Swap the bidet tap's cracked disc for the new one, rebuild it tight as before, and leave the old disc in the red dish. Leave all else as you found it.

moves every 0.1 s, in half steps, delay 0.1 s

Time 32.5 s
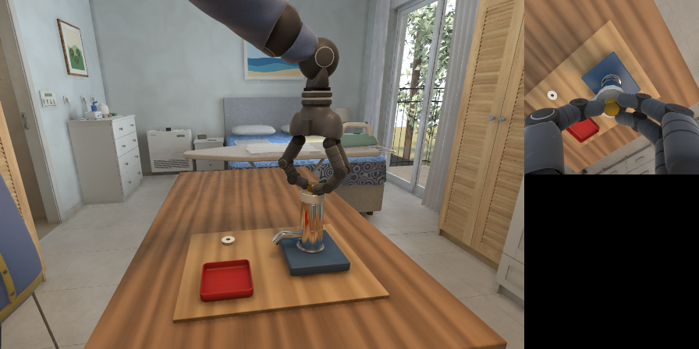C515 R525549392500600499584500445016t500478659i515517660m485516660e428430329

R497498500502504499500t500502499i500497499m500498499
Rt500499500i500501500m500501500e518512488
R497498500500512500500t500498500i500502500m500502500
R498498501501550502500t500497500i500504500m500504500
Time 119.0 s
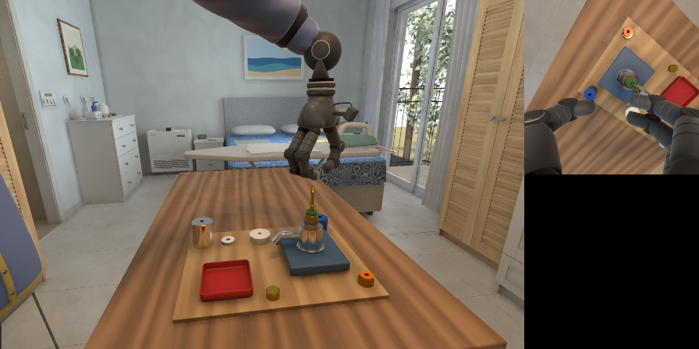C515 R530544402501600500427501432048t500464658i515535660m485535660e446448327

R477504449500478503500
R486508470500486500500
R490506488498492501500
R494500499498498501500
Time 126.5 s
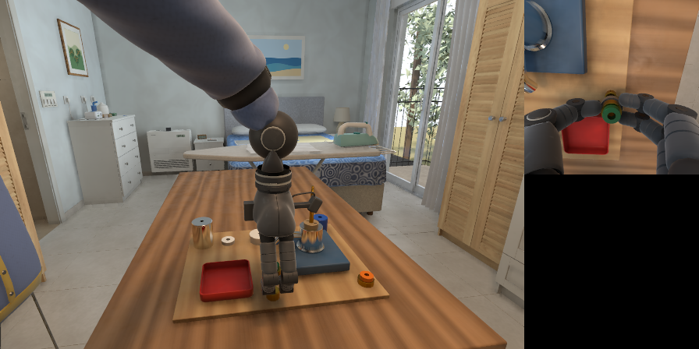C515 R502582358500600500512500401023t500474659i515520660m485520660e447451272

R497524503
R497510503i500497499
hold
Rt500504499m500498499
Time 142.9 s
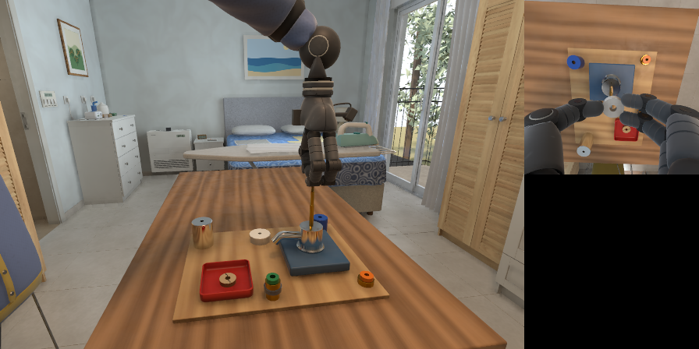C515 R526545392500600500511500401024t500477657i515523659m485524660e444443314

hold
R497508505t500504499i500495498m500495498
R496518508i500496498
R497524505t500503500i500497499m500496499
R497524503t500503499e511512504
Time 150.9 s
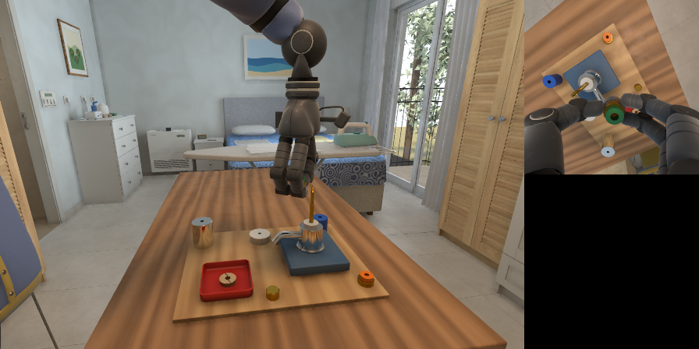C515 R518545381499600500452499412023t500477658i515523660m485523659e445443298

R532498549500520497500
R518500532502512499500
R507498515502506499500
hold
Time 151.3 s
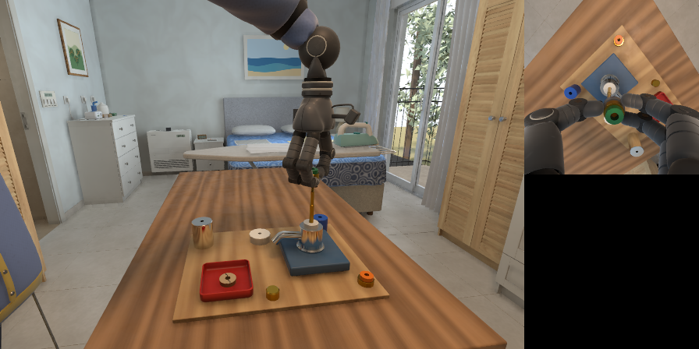C515 R525545392499600500438499421023t500477658i515523660m485523659e448448311

hold
hold
R499506506
R499516508t500504499i500496498m500496499
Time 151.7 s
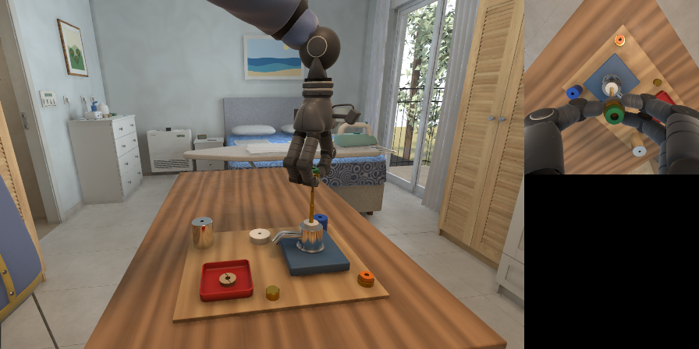C515 R526545392500600500438500422023t500477658i515523660m485523659e449448312

R499524506
R498524501t500503499m500497499
R498524501i500497499
R497526503m500498499
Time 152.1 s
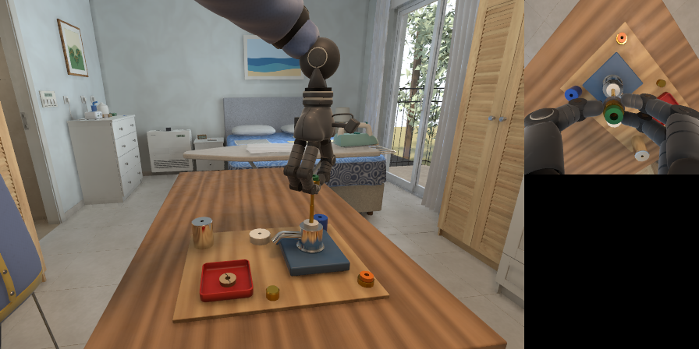C515 R526550393500600500438500422024t500477658i515523659m485523660e451451311

R497538503t500503499
R498552501
R498558501
R497554500i500498499
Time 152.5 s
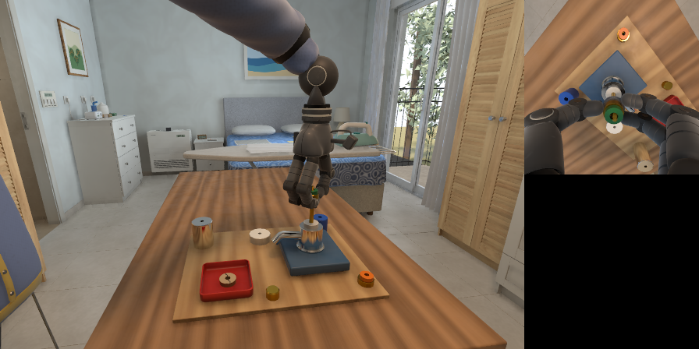C515 R526559393500600500438500422024t500477659i515523660m485523660e454455310

R496540501e514522499
R497522503
R497508503
hold
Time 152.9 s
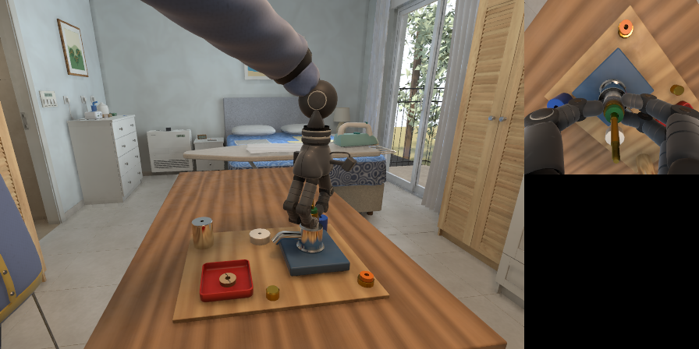C515 R526568393500600500438500422024t500476659i515523660m485523660e457459309

hold
Rt500502499m500498500
R497498503500498500500t500501500i500499500m500499500
Rt500499500i500501500m500501500
Rt500498500i500502500m500502500
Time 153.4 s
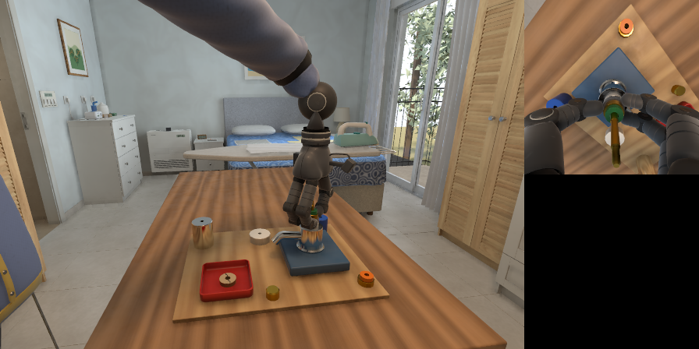C515 R526569393500600500438500421025t500476659i515523660m485523660e457460308

R498498501499498498500t500497500i500504500m500504500
R498494501t500496500i500505500m500505500
R497480503t500489500i500509500m500509500
R497462503t500491500i500508500
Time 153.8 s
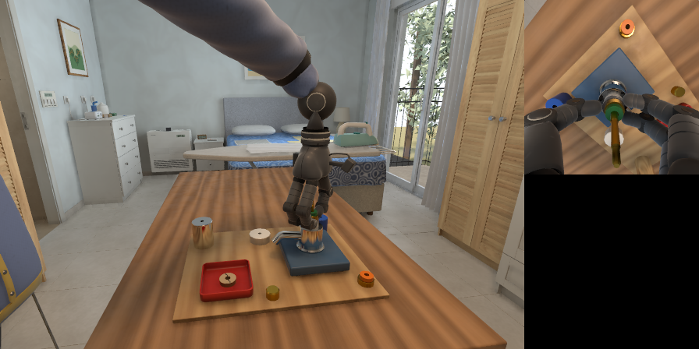C515 R526569393500600499439500421031t500473659i515527660m485527660e457459309

R498438501
R498422501
R498416501500500500500
R500420503
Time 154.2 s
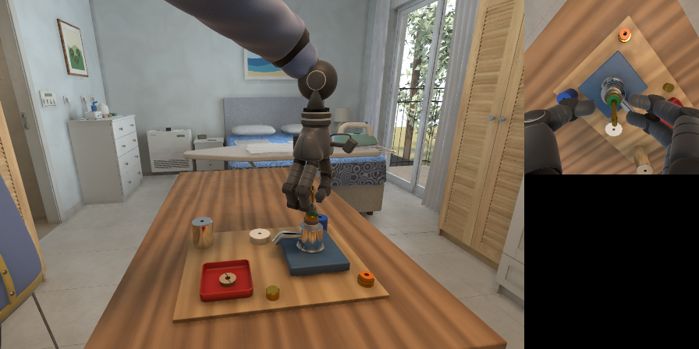C515 R526557393500600500439500421047t500464659i515534660m485534660e453453310

R502438512500508500500
R506460526500516500500e484486550
R515484547498524501500e488498577
R523498566500530500500e502520591
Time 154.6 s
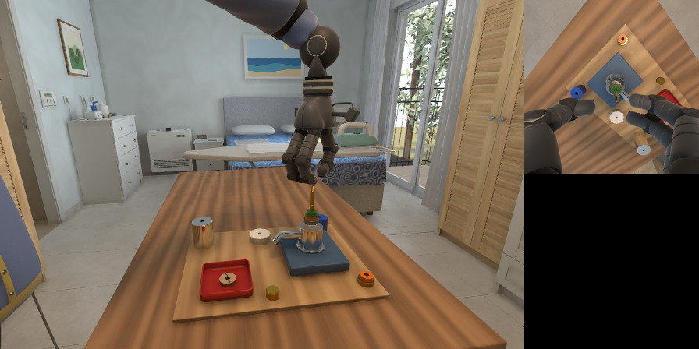C515 R527544395500600500435500424048t500464659i515535660m485534660e448448316

R527516574499534498500e515544588
R526530569499536498500e521556583
R521546560500536500500e517554569
R518558550502536499500e519552554
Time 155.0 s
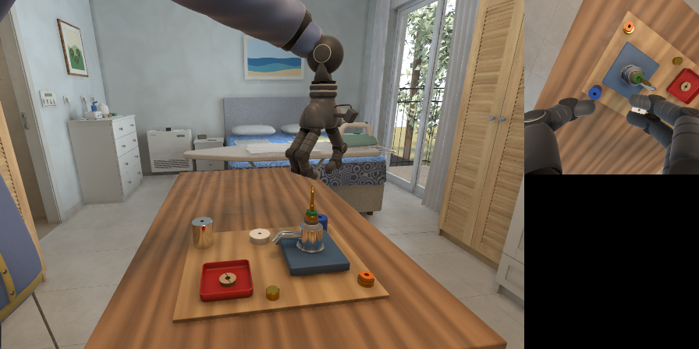C515 R533547410500600499418499443048t500464659i515535660m485534660e449454335

R513568538500536497500
R510574531500536497500
R506576526502534499500
R505572525500534500500
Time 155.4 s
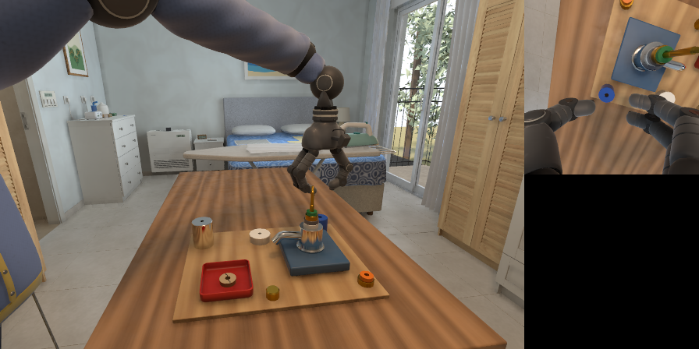C515 R536561419500600500405500468048t500464659i515535660m485534660e454466343

R505556519500526500500
R503536513500518497500
R499516506
R498502501500502500500
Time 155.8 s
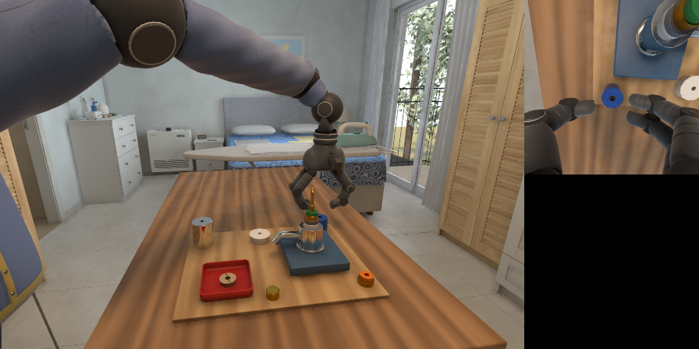C515 R538575423500600500401500488048t500464659i515535660m485534660e459476345

hold
hold
R496508498
R495520497502500499500
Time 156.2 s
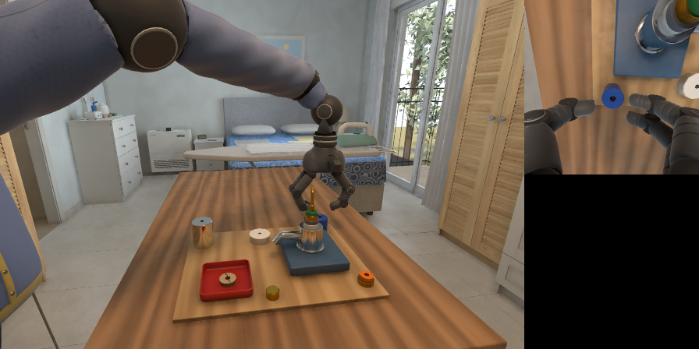C515 R538575424499600500401499489048t500464659i515535660m485534660e459477346

R495534497
R496540498
R496534501
R497520503
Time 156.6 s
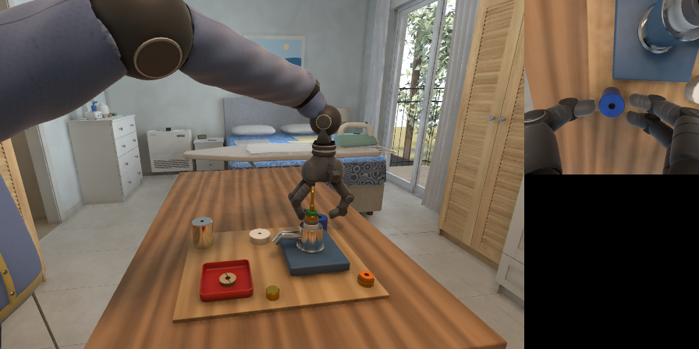C515 R538582423500600500401500489048t500464659i515535660m485534660e461480343

R496508501
hold
hold
hold
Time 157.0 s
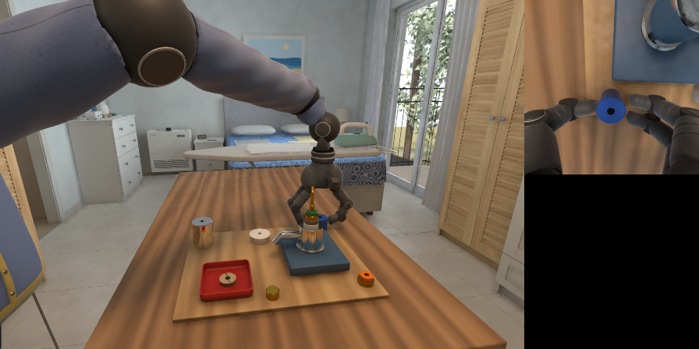C515 R537585423500600500401500489048t500464659i515535660m485534660e462481342

hold
Rt500504499i500496500m500496500
Rt500506500i500493500m500494500
Rt500501500i500498500m500498500
Rt500504500i500498500m500497500
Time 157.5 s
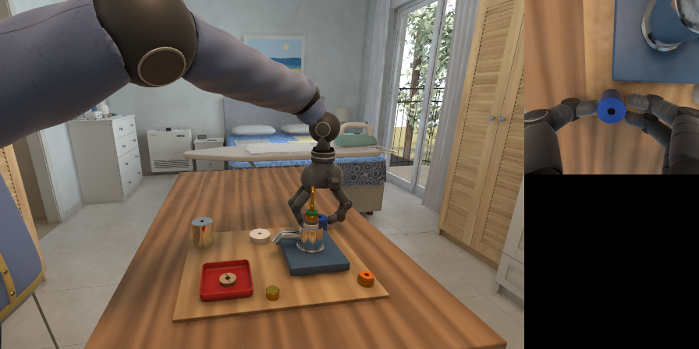C515 R537585423500600500401500489040t500468659i515530660m485530660e462481342

Rt500505500i500495500m500495500
Ri500495500m500495500
Ri500495500m500495500
Rt500500499i500499500m500499500
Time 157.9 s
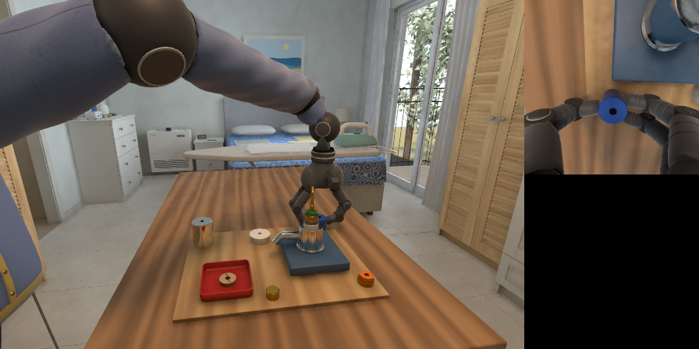C515 R537585423500600500401500489034t500471659i515528660m485527660e462481342

Rt500503497i500498498m500497498
Rt500506496i500495497m500495497
R498500501
R498502501t500507498i500494498m500494498
R497506500
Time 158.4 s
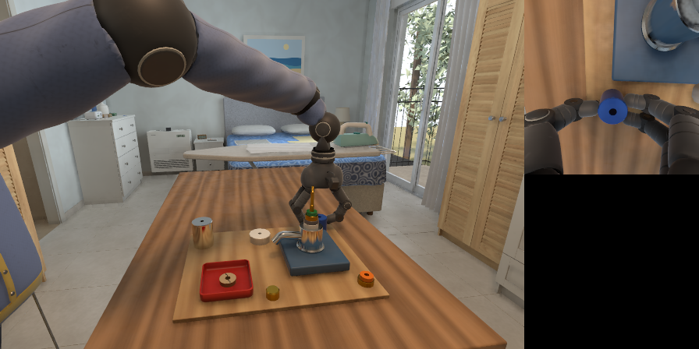C515 R537585423500600500401500489033t500471658i515527659m485526659e462481342

hold
R498502501i500495499
R498486501
R497466500500496500500
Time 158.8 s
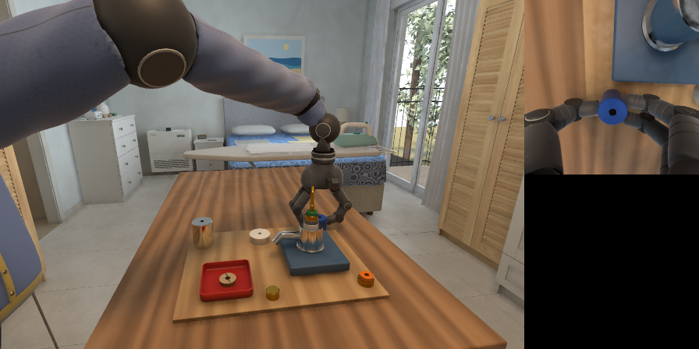C515 R537586423500600500401500489033t500471658i515527659m485526659e463482342

R495434494499488498500
R491412486499480498500
R487400475500476500500
R485402463500474500500
